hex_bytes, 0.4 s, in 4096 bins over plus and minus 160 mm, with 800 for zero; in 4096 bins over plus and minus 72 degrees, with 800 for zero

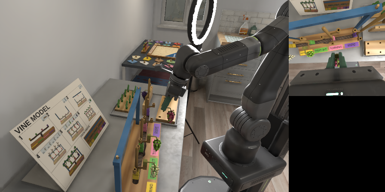R 101 435 659, -29 96 4, 20 2 98, 12. Base. Camera 692, 2 51 86, 100 -4 0

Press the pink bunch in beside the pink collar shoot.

99878399E806810793FFF800800800
